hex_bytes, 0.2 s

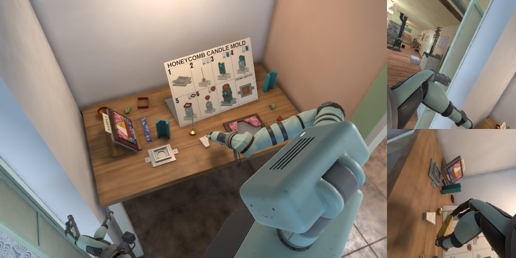R 95 989 718, 0 82 57, -93 -21 31, 34, tips 13 6 105, 13 69 105, 5 38 53. L -265 749 293, -21 28 94, 98 12 19, 81, tips 13 10 103, 18 -89 104, 3 -89 105. Base. Camera 1077, 0 79 61, 100 0 0

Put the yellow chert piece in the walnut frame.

6EE6F48819AA7989E4C418008008008008008008008008007FE8027FC800800800000800800800800800800800800800800800800
